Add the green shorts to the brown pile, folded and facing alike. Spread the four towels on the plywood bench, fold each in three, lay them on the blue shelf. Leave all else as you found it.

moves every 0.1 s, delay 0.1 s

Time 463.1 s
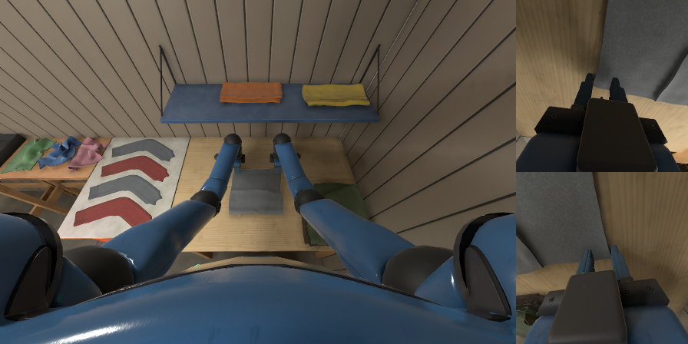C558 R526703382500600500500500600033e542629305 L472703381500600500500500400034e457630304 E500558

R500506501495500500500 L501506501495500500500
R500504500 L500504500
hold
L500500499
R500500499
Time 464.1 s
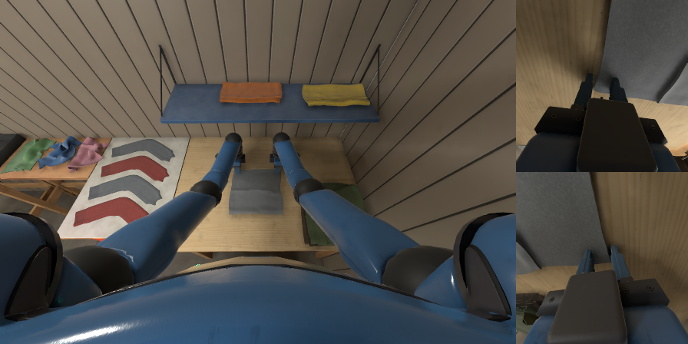C558 R526705382500600495500505600033e542625310 L472705381500600495500495400034e458626308 E500558

R500502499 L500503500
R500503499 L500503500
R500504499500500500495 L500503499500500500495
L500503498
R500504498499500500490 L500503497499500500489
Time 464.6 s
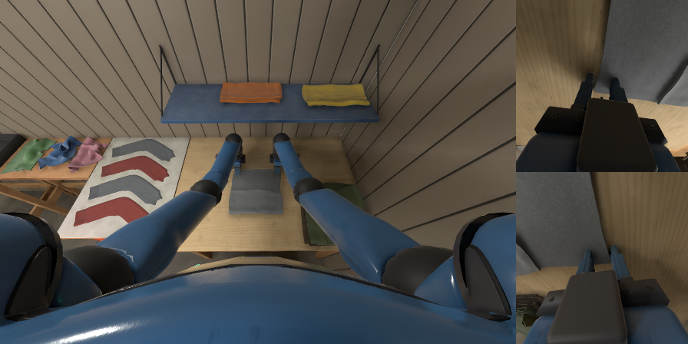C558 R526706383500600495500505600032e541625310 L472706382500600496500496400033e458626308 E500558

R500504496 L500503497
R500503497500500500493 L500503497500500500484
R500503497 L500503496
R500503497500500500494 L500503497500500500485
R500503496 L500504497
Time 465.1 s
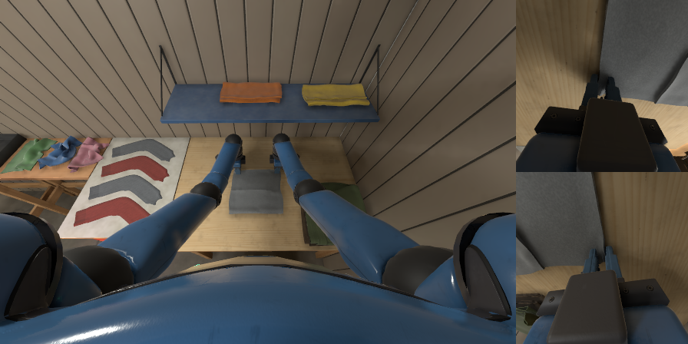C558 R526706381500600495500505600011e542626309 L472706380500600495500495400013e458628307 E500558

R501504497500500500497 L499504497500500500495
R501504497 L499503497
R501504497 L499504497
R501504496 L499504496
R501504496 L499503496
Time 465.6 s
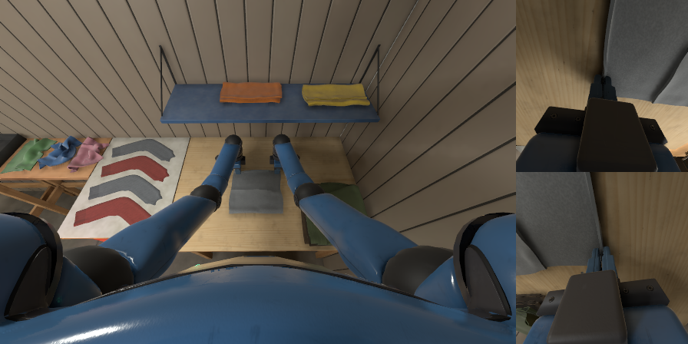C558 R526706380500600495500505600007e542628307 L472706379500600495500495400006e458630305 E500558

R501504496
L500504498
L500504498
hold
hold
R499496496501500500500 L498496497501500500500
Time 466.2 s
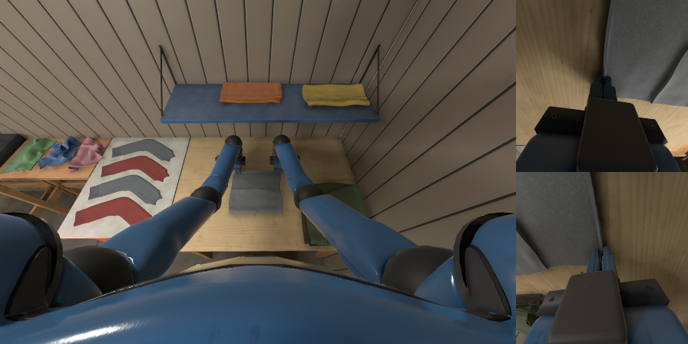C558 R526706379500600495500505600007e542629306 L472706378500600496500496400006e458630305 E500558

R498488494503500499500 L497488495503500500500
R497477491506500499495 L496477493506500500500
R496468488509500500500 L495468489509500500500
R497467483510500500500 L496467483510500500500
R499469479511500500500 L498470480511500500500
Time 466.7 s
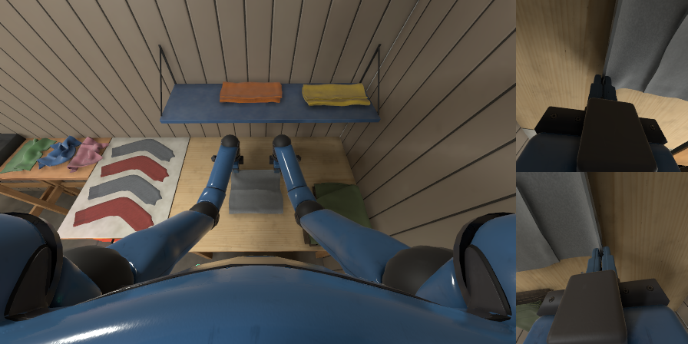C558 R525693374500600508500492600007e543639291 L470693373500600508500508400006e455640290 E500558

R500474475511500500500 L499474476511500501500
R500478472511500500500 L500478472511500501495
R500482469512500499500 L500483469511500500500
R501486467512500499500 L499486468511499500500
R500490466511500500500 L499490466511500500500
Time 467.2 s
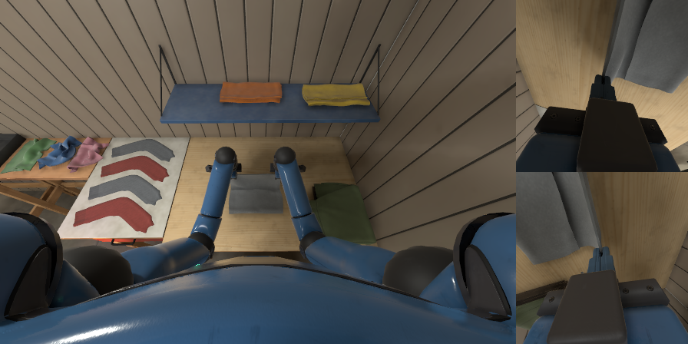C558 R525681358500595530499470595005e548649267 L470681358500596530501530404004e452650266 E500558

R500494465511500500500 L500495465511500500500
R500500465511500500500 L500500465511500500500
R500505466511500500500 L500505466511500501500
R501510467511500500500 L500510467511500500500
R501514468510500500500 L499514468510500500500
